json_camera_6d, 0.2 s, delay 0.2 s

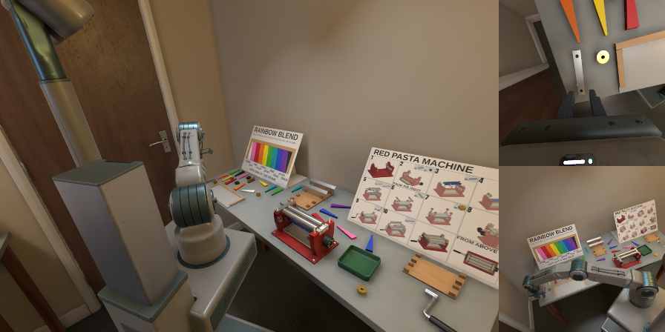R -288 68 1361, 13 92 37, 45 28 -85, 28. Base. Camera 1371, -13 -92 -38
{"arm": {"position": [-0.288, 0.068, 1.361], "rotation": [0.883, -0.276, 0.379, 0.451, 0.278, -0.848], "gripper": 0.028}, "base": [0.000, 0.000, 0.000]}

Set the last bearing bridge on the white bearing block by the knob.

{"arm": {"position": [-0.290, 0.071, 1.365], "rotation": [0.874, -0.288, 0.391, 0.467, 0.276, -0.840], "gripper": 0.028}, "base": [0.000, 0.000, 0.000]}
